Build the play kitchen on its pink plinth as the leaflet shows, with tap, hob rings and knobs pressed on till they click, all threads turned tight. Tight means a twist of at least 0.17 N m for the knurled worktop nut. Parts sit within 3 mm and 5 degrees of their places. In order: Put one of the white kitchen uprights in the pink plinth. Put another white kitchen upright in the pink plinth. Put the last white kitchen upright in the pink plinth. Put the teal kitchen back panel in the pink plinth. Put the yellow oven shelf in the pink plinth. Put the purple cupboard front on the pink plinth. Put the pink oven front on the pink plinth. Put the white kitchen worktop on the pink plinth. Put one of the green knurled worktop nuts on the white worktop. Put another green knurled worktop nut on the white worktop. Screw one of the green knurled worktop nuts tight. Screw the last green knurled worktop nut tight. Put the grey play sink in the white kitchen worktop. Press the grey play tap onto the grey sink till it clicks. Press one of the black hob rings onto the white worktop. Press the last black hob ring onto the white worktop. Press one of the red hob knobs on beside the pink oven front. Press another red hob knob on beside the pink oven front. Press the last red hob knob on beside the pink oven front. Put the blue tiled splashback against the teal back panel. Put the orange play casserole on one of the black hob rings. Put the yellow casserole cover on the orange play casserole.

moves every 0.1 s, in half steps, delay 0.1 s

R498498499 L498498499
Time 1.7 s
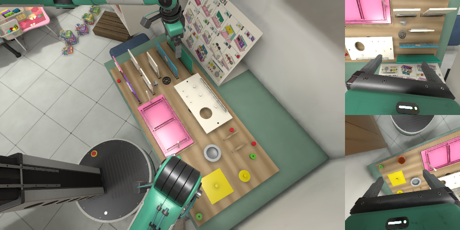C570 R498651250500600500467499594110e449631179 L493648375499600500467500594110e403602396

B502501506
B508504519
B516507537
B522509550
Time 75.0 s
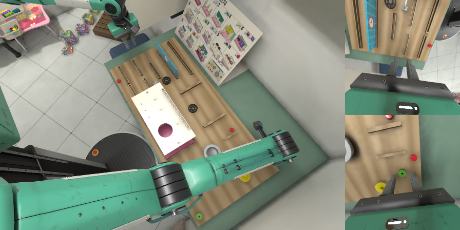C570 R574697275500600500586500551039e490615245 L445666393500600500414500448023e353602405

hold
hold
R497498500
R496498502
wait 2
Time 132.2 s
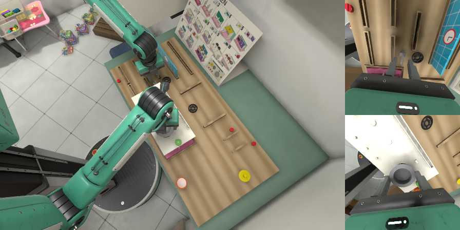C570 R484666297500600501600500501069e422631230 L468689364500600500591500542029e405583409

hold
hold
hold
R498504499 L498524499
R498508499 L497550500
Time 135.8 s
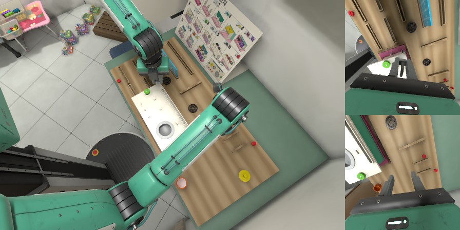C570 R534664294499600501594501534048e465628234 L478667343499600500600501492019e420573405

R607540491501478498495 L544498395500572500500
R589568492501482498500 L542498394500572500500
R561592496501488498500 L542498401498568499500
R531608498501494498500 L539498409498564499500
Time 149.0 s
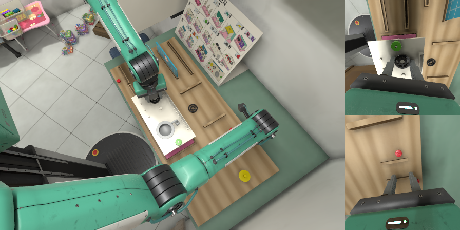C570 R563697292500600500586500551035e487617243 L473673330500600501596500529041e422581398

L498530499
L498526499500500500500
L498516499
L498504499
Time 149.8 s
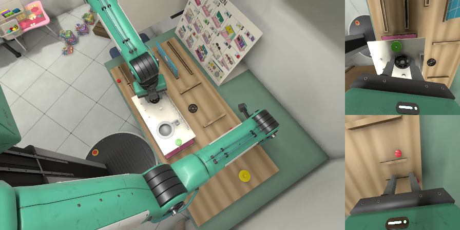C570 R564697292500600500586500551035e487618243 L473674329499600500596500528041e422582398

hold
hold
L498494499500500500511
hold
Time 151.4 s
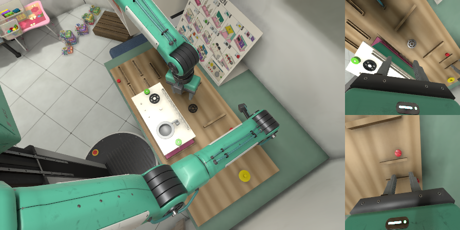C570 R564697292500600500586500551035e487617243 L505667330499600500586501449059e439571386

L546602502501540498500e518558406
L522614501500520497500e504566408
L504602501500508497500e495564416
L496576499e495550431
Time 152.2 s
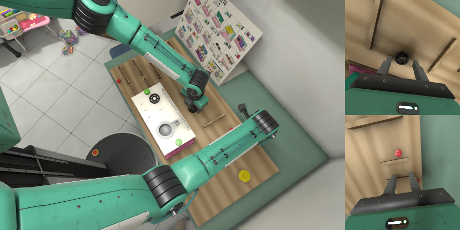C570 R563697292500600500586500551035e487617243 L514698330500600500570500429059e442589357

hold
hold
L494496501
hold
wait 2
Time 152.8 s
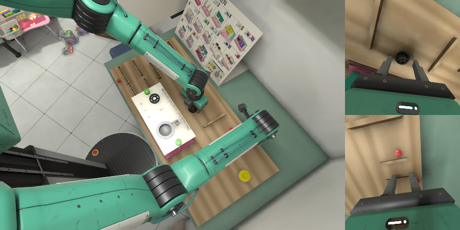C570 R563697292500600500586500551035e487617243 L514698330500600500570500429059e442589358

L496514502
L496528502
L494522498
L496508499
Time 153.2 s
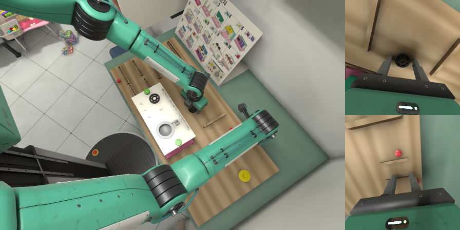C570 R563697292500600500586500551035e487617243 L514702330500600500570500429059e442591354

hold
L496498502
L498496503500500500460
L497496500500500500460
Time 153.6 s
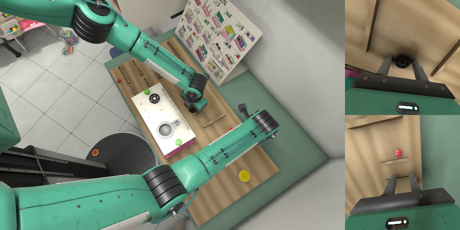C570 R563697292500600500586500551035e487617243 L514703330500600500570500429059e441592352

L496496499500500500460
L496498499500500500490
L496498502501500498490
L497498500501500498490
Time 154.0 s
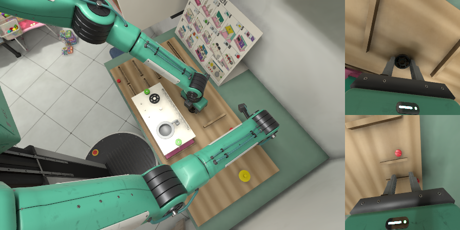C570 R563697292500600501586500551035e487617243 L514703330500600500571500429041e441592351

L496498502500500500500
hold
hold
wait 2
L497458500
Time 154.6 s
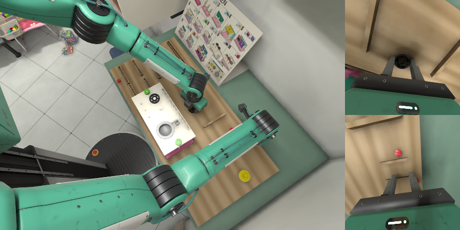C570 R563697292500600500586500551035e487617243 L514703330500600500570500429041e441592352

L496416499
L492388501500498500500e512432594
L482376497499494502500e511424588
L462378487499486502500e501430581
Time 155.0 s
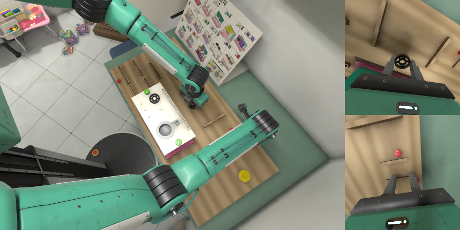C570 R563697292500600500586500551035e487617243 L513688330501600501571500430041e443583367

L440396477499476502500e490444573
L411430468499462502500e480464563
L390462463499452502500e471492551
L388484463499452502500e468508539
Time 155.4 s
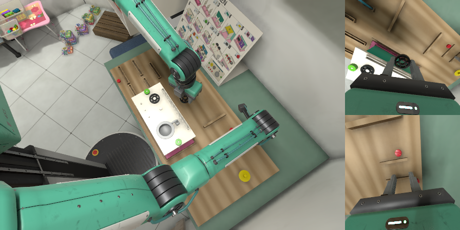C570 R563697292500600500586500551035e487617243 L501667326501600501583500444041e441570384

L395500466499456502500
L428518476502470501500
L462528487502484501500
L485520494
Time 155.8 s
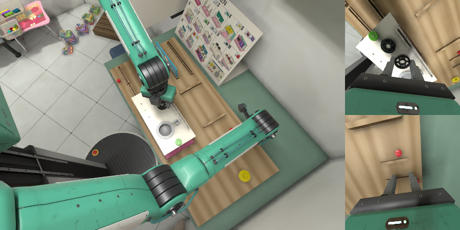C570 R563697292500600500586500551035e487617243 L481667319500600501596500472041e434574390

hold
hold
L494498501
hold
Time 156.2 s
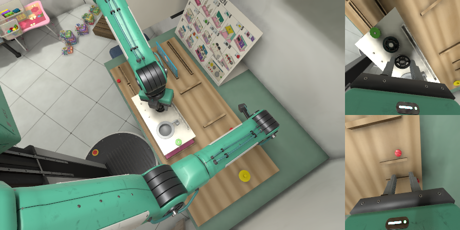C570 R564697292500600500586500551035e487617243 L479670318500600501597501475041e434576390

L497502500
L499508502
L499510502497500500500
L497508500
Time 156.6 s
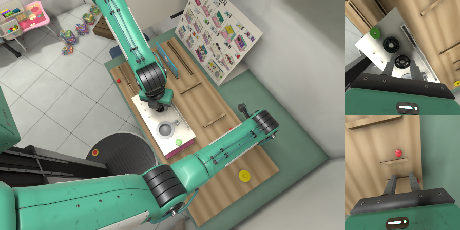C570 R563697292500600500586500551035e487617243 L479671319500600501597501475041e434576390

L497508500
L497508500
hold
hold
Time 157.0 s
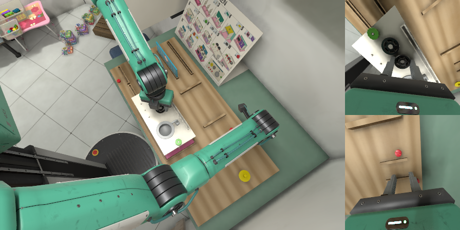C570 R563697292500600500586500551035e487617243 L479673319500600500597500475041e433578389

hold
L497508500
L497516500
L496522502
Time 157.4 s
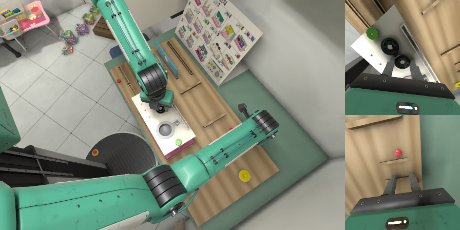C570 R563697292500600500586500551035e487617243 L479673319500600500597500475041e433578389

L496528502500500500500
L496530502
L496526502
L494514501
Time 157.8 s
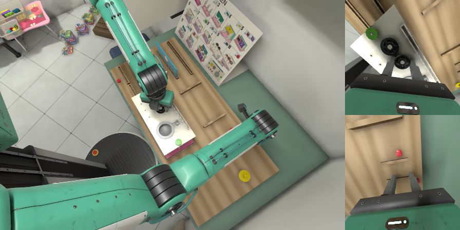C570 R563697292500600500586500551035e487617243 L479674319500600500597500474041e433578388

L494502501
L494496501
L494494501
L494492501
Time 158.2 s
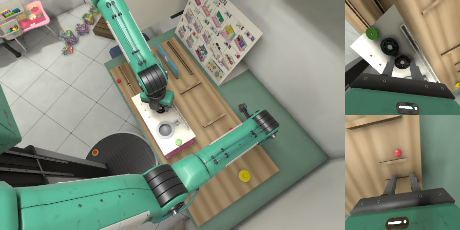C570 R564697292500600500586500551035e487618243 L479674319500600500597500475041e433578389

hold
hold
L500494500
L500494500500500500511
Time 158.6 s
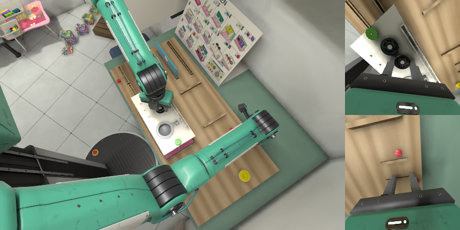C570 R563697292500600500586500551035e487618243 L479674319500600500597501474041e433578389

hold
hold
hold
R494498505 L496494502
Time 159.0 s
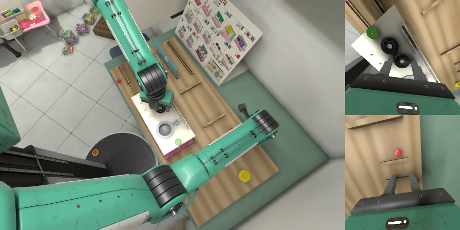C570 R563697292500600500586500551035e487617243 L479673319499600500597501474052e433578389

R480498530500502500500 L490472507
R463498555500506500500e491500528 L479450514500502500497
R461496561500508500500 L455454536500506500500
R468496549500506500500 L431470558500510500500e458466566
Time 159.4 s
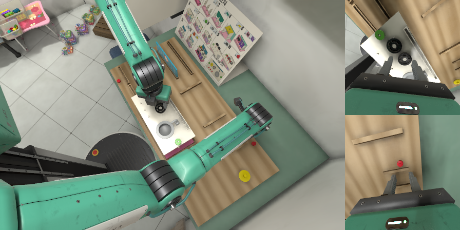C570 R559697300500600501587500549035e485618246 L476666321500600500596500473049e432575393

R480496527 L415486573500512500496e439468574
L405496579500512500493e425472576
L401500581500512500500e417472573
L404500581500512500497
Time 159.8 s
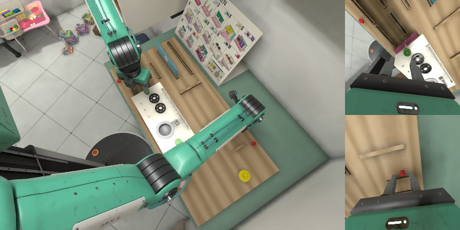C570 R555697305500600500588500547035e483618249 L457663338500600500594500465042e419568409

L406500582500514500500
L403504582502514501497
L404514581502512501500
L411530575500512500500e390496533
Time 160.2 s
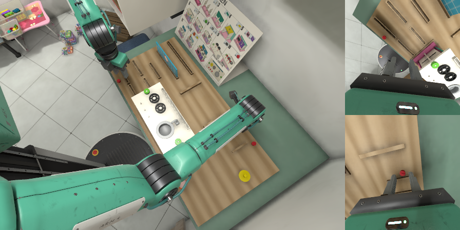C570 R555697305500600501588500547035e483618249 L436664356500600500589500455036e397562423

L425560563500510500500e405520516
L441588548502508501500e431544498
L466604529e463562482
L484606511500502500497
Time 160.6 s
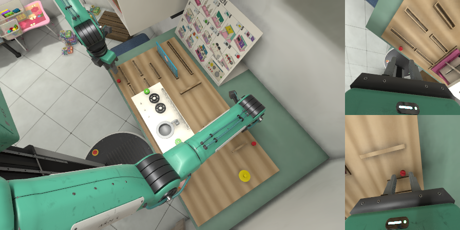C570 R555697305500600500588500547035e484618249 L421680369500600500586500449036e377565427

L493586502
L498558499
L501528498
L500506497
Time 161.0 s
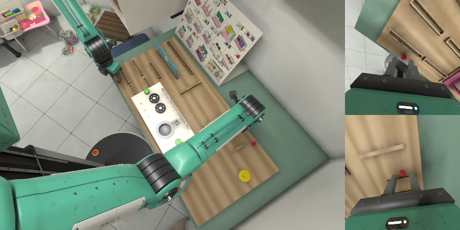C570 R556697305500600500588500547035e484618249 L420697370500600500586500449033e377576422

hold
L498498499
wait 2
R500498497 L501498498
L502500497
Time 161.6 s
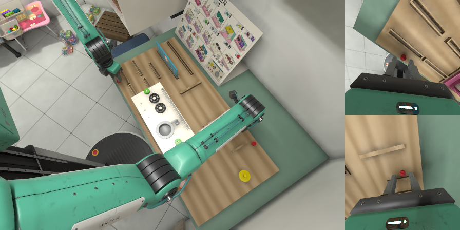C570 R555697305500600500588500547035e484618249 L420697370500600500586500449033e377577422

R500498497
L500498497
hold
hold
R500518497
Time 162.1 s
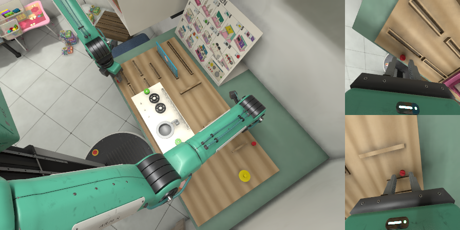C570 R556697305500600500588500547035e484618249 L420697370500600500586500449033e377577421

R500536497
R500530497
R498512499
hold
